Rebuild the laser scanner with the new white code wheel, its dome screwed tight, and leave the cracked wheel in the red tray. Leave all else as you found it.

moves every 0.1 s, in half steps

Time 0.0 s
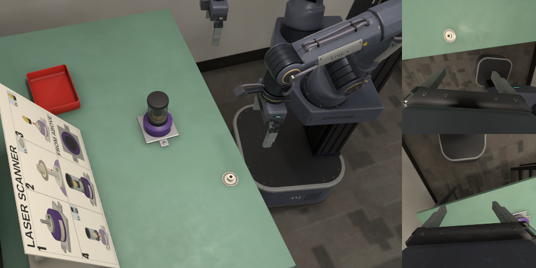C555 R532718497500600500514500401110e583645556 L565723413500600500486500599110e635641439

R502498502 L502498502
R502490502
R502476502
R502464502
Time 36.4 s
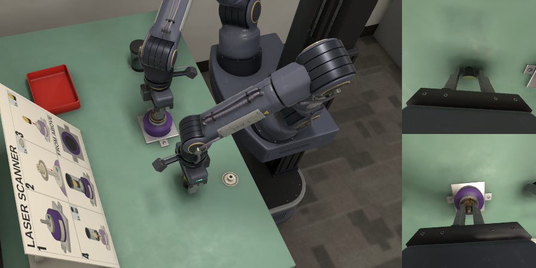C555 R496740432499600499536500407016e517650501 L519754386500600500464500593044e579646396

R499448506 L504434502
R493442507 L513420506
R466454516 L547428513
R435480525498498500500 L582460521
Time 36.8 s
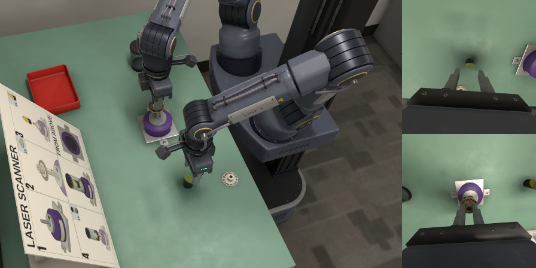C555 R493730433499600500536500407016e518648504 L523740387500600500464500593044e589642401

R408500532500496500500 L608484524500500500500
R400508535 L608496524
R398512535500496502500 L590504520
R395512537500496502500 L567508515
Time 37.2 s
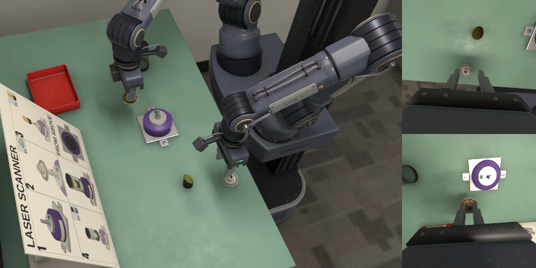C555 R473731440499600499539500408016e511652506 L543738391499600500464500593044e608640411

R393514537500496502500 L541512511
R396512535500496500500 L519512506
R395512537500496500500 L508510503
R398512535500496502500 L502506502
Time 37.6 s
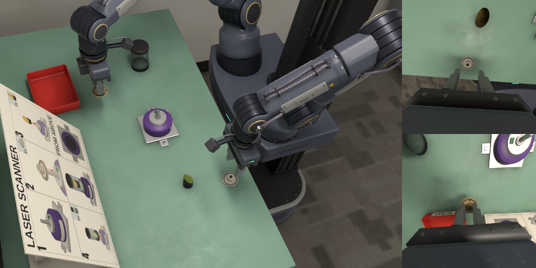C555 R451734447500600500542500409016e501659506 L548741392500600500464500593044e612641413

R397512537500496502500 L502502502
R397512537500496502500
R398512535
R408512532500496500500
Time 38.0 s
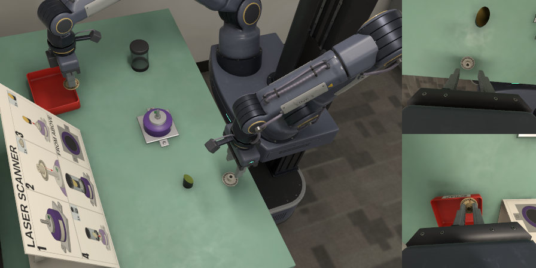C555 R430737454499600499544500410016e491671504 L548741392500600500464500593044e612641413

R431516525
R454520517500498502500
R477518510 L502500500
R491512505
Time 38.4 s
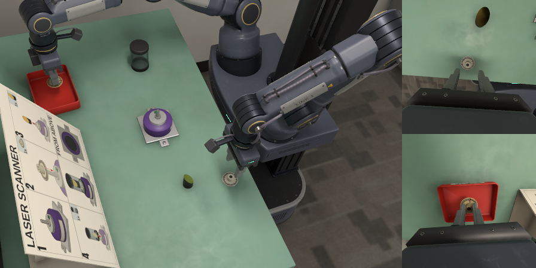C555 R419741458499600500545500411016e485682501 L548741392500600500464500593044e612641413

R500506502
hold
hold
R502498500
R502500500 L502500502
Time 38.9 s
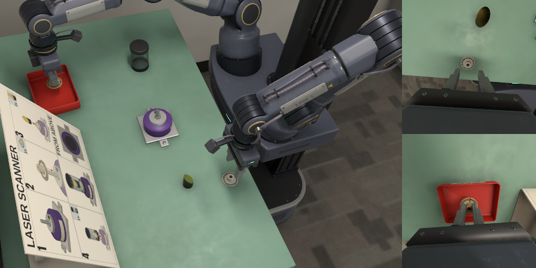C555 R418742458498600500545500411016e485682501 L548742392500600500464500593044e611641413

R502510500 L500512500500492500500
R502522500 L500526500500484500500
R502536502 L500542498500476500500
R502546502 L500552498500470500500
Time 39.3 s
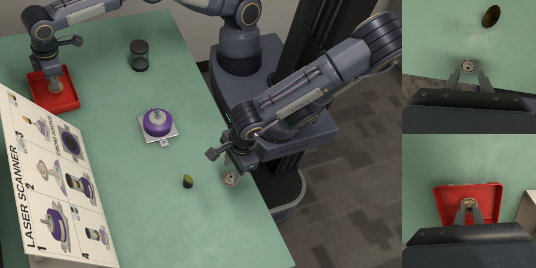C555 R419746457498600500545500411016e485683501 L548747392500600500455500589044e608640411

R502542502 L500544498500474502500
R502530500 L500530500500482502500
R502516500 L502516500500488500500
R502510502 L502508500
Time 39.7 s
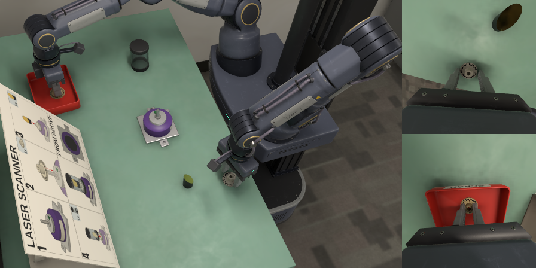C555 R419753457498600500545500411016e484684501 L548754392500600501442500581044e602641407

R502504502
L500500500
hold
hold
R502498502 L502498502
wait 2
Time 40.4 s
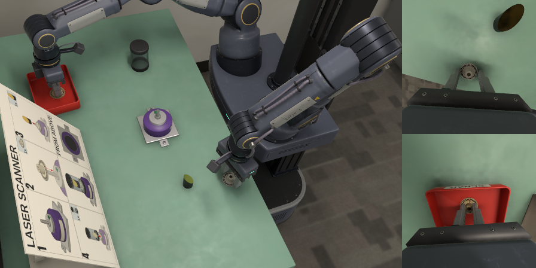C555 R419753457499600500545500411016e484684501 L548754391500600501442500581044e602641407

hold
R502498500500500500520 L502498502500500500460
L502498500500500500460
L502498500498500500460
hold
L500500502500500502500
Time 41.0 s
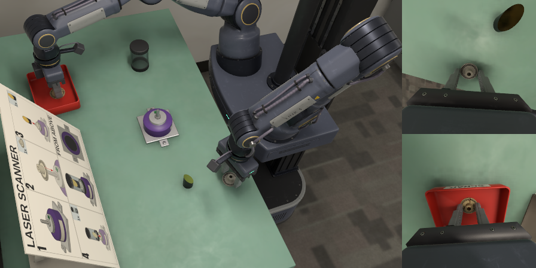C555 R419753457499600500545500411035e484684501 L548754391500600500442500581044e602641407

hold
hold
L502498502500500500469
hold
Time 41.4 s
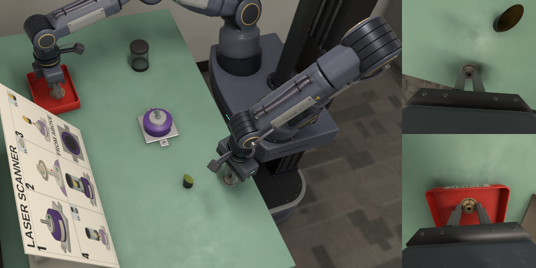C555 R419753457499600500545500411036e484684501 L548754391499600500442499581016e602641407

hold
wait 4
R502486502500500500540 L502484502
R502470502500500500540 L500466504
R504440504500498500540 L489440511500504500500
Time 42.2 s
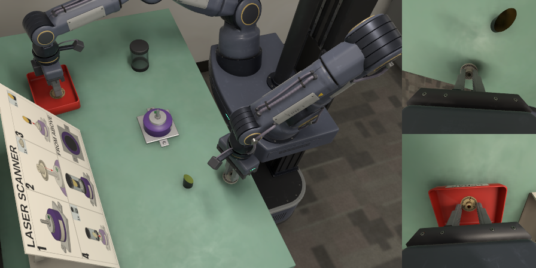C555 R419749457499600500545500411036e484684501 L548750392499600500442500581016e604640409

R509422507500492500540 L473424523500508500500
R525428515500480500538 L447428542500510500500
R538452522500468500500 L427446558500512500500
R545472527500462500500 L416462569500512500500
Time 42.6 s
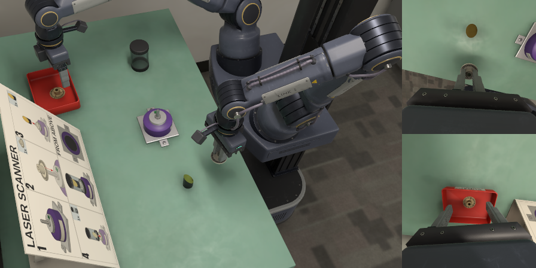C555 R424737460499600500559500419080e488675505 L536737401500600500448500586016e606641409

R547480529500460500500 L412466573500512500500
R549484530500460498500 L413470573500510500500
R547486527500460498500 L414472571502510500500
R547486529500460498500 L412474573502512500500
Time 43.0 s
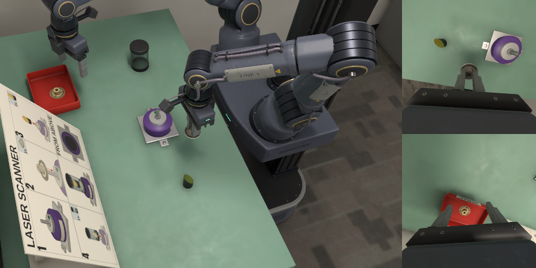C555 R433734466499600499580500440080e494664514 L518731415500600500455500589016e591641403

R547486529500460500500 L412478571500512502500
R547486527500460500500 L412484571500512502500
R547484527500460500500 L416492567500510502500
R547484527502460498500 L436506553500508500500
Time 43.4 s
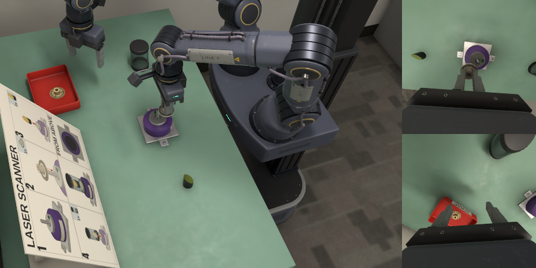C555 R443731472499600499594500465080e499657523 L500728429500600500462500593016e572644403

R547486527502462498500 L458516536500506502500
R549486526500460500500 L480518518
R547486527500460500500 L493516505
R547486527500460500500 L502512498
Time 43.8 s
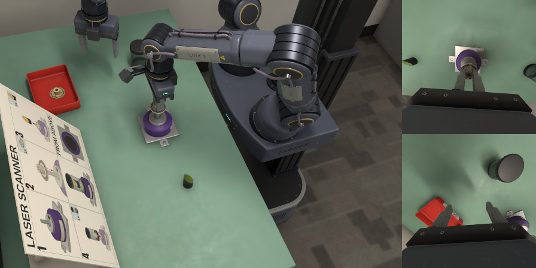C555 R452729477499600500600500492080e505652531 L496732432500600500464500593016e564646404

R545490527502460498500 L502508498
R542492525502460498500
R540494522500460500500
R540496522500460500500
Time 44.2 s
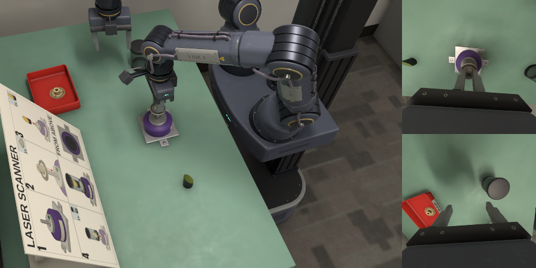C555 R460727482500600500598500521080e511649537 L496733432499600500464500593016e564646404

R540498522500462500500
R538500522500460498500
R538500520500460500500
R538500522500460500500
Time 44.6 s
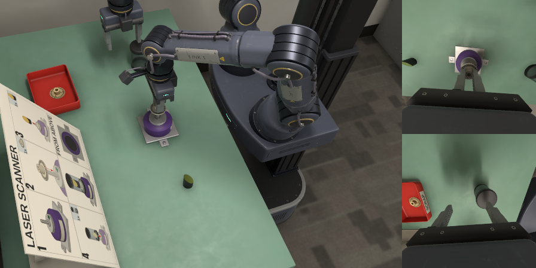C555 R468728486500600500588500548080e517646542 L496733432500600500464500593016e564646404

R538500522500462500500
R538500520500462500500
R536500518500462500500
R530500517500468498500
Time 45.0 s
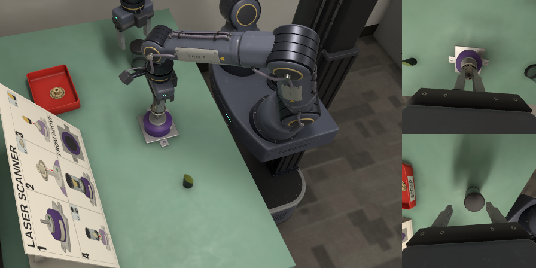C555 R475728491500600500571500570080e523644547 L496733432499600500464500593016e564646404

R523500515500476498500
R515500508500486500500
R510498505500492500500
R504498502
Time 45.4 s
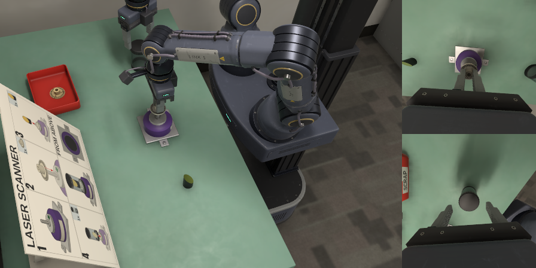C555 R478728492500600500564500576080e526644548 L496733432499600500464500593016e564646404

hold
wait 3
R502500498 L502498498
hold
hold
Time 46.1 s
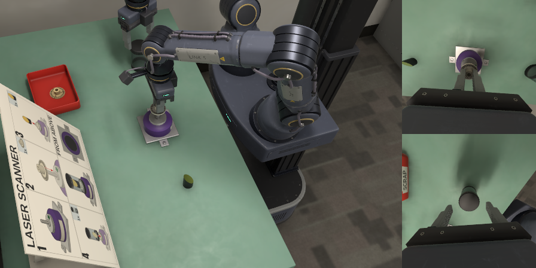C555 R478728492500600500565500576080e526644548 L496733432499600500464500593016e564646404

R502498500
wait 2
L502502500
L502504500
L502508500
L502508500
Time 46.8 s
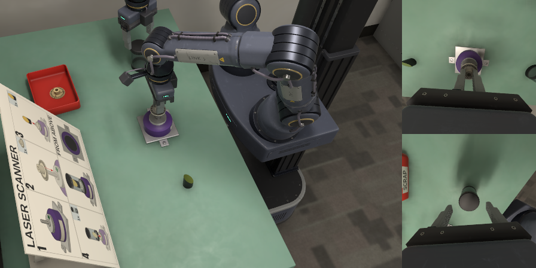C555 R478728492500600500565500576080e526644548 L496734432500600500464500593016e563646404

L502510500
L502510500
L502510500
L502508500
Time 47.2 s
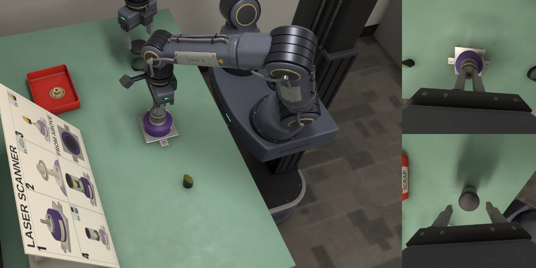C555 R478728492500600500565500576080e526644548 L496736432499600500464500593016e563646404

L502508500
L502510500
L502510500
L502510500
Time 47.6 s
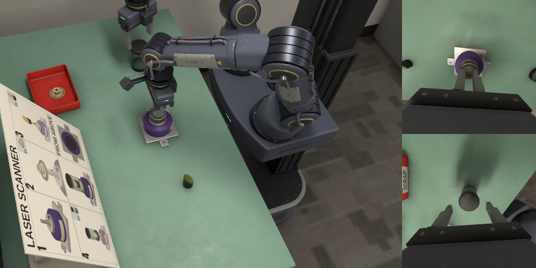C555 R478728492500600500565500576080e526644548 L496738432499600500464500593016e562647404

L502510500
L502510500
L502510500
L502508500
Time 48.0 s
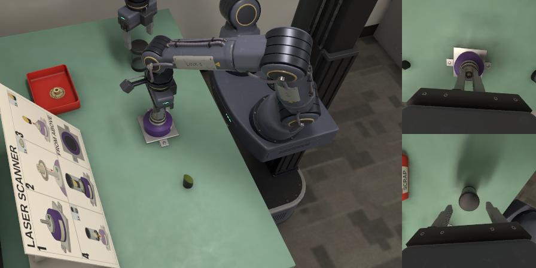C555 R478728492500600500565500576080e526644548 L496741432499600500464500593016e561647404

L502504500
hold
hold
L502500500500500498518
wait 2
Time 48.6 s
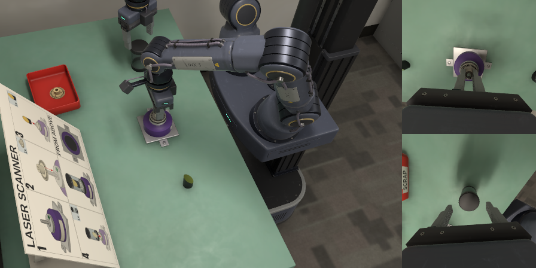C555 R478728492500600500565500576080e526644548 L496741432500600500464500593016e560648404

hold
hold
hold
hold
hold
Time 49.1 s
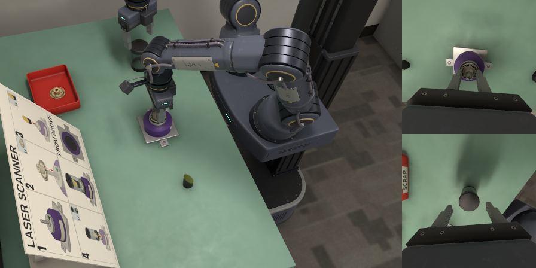C555 R478728492500600500565500576080e526644548 L496741432500600500464500593034e560648404

L502486500500500502512
L502472498
L507452491
L515444475
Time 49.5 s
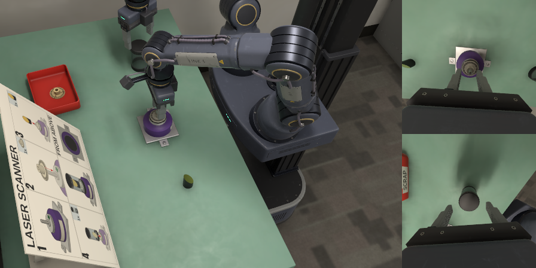C555 R478728492500600500565500576080e526644548 L497735431499600500464500593043e563646404

L528460447
L541488418
L548506407
L551508405
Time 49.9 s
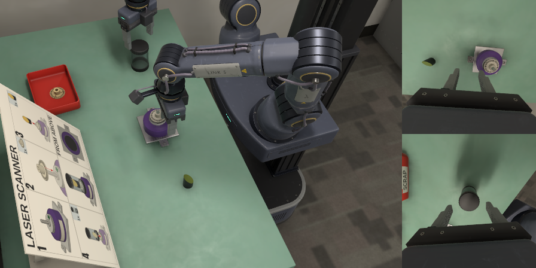C555 R478728492500600500565500576080e526644548 L505732414500600500464500593046e575644401

L551508403
L549510405
L547508407
L544510412
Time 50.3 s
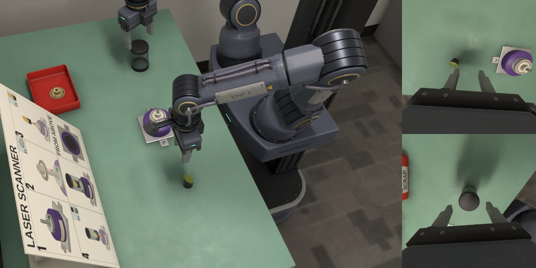C555 R478728492500600500565500576080e526644548 L514734395499600500464500593046e585643400

L536516430
L528524451
L515524475
L507520491
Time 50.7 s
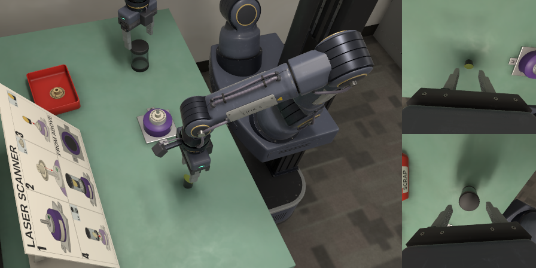C555 R478728492500600500565500576080e526644548 L519739386500600500464500593046e587643399

L502514500
L502508502
hold
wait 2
R502506500500492502500 L500512500
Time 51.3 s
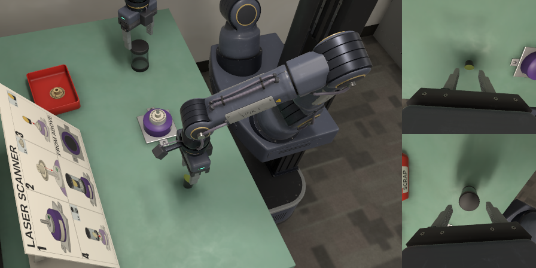C555 R478728492500600500565500576080e526644548 L519740386500600500464500593046e586643398

R502514500500482502500 L500528500
R502524502500472500500 L502550500
R502528502500468500500 L502558500
R502530500500466500500 L502550502
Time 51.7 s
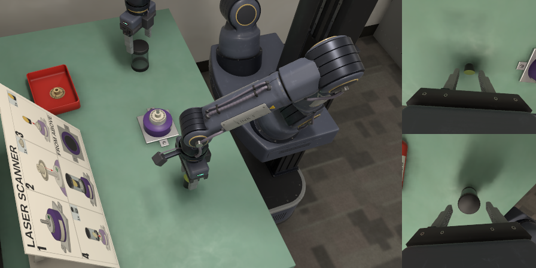C555 R478732492500600500551500586080e524644548 L519749386500600500464500593046e582645396

R502528500500466500500 L502534502500500500500
R500528502500466500500 L502520500
R502528502500466500500 L502510500
R502526502500470500500
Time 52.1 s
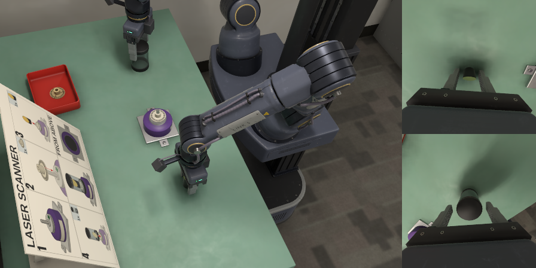C555 R477738492500600500531500595080e521646548 L519755386500600500464500593046e579646394

R502520502500472502500
R500510500500460502500
R502502500500446500500
R502498500500458500500
